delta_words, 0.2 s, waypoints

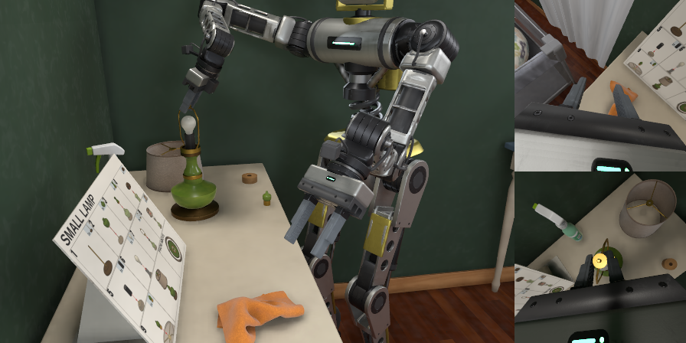R -204 243 1214, -51 84 18, 34 1 94, 23. L 69 344 610, -53 73 -42, -62 0 78, 50. Base. Camera 570, -1 34 94, 100 2 0

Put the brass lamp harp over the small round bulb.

R down 2 away 1 tipright 1 close 12 L left 1 tipaway 0 B500500500
